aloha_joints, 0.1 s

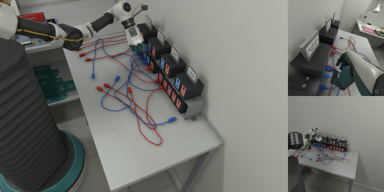R joints 46 10 47 -32 -99 132, 556 -450 126, 30 -21 -93, -70 -71 -6, 9, tips 17 30 106, 18 64 108, 6 43 74, -10 40 66, -22 39 60. Torso joints 452. Base. Camera -292 -871 825, 60 28 -75, 48 -88 6
[0.800, 0.166, 0.814, -0.556, -1.724, 2.305, 0.09, 0.017, 0.030, 0.106, 0.018, 0.064, 0.108, 0.006, 0.043, 0.074, -0.010, 0.040, 0.066, -0.022, 0.039, 0.060, 0.452, 0.000, 0.000, 0.000]

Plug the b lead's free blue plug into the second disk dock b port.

[0.703, 0.149, 1.076, -0.578, -1.829, 2.170, 0.09, 0.018, 0.029, 0.107, 0.018, 0.064, 0.107, 0.006, 0.043, 0.075, -0.010, 0.040, 0.066, -0.021, 0.039, 0.060, 0.452, 0.000, 0.000, 0.000]
